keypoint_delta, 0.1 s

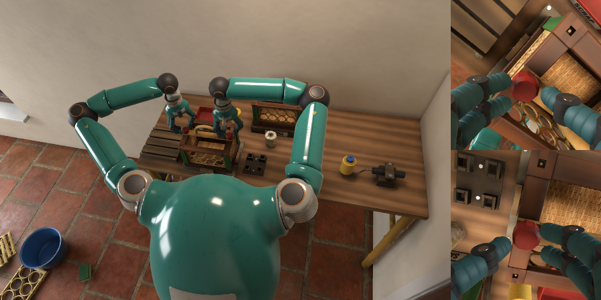R -105 919 736, 1 100 1, -100 1 0, 25, tips 0 -22 145, 12 20 147, -12 20 147. L -284 922 783, 1 100 1, 92 -1 40, 25, tips 0 22 145, 12 -21 147, -12 -20 147. Base. Camera 1106, -10 81 58, 99 13 0

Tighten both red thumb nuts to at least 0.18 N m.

R500501502490500518509500478t500500500i500500500m500499500 L499501501482500514517500485t500500500i500500500m500500500 B500500500
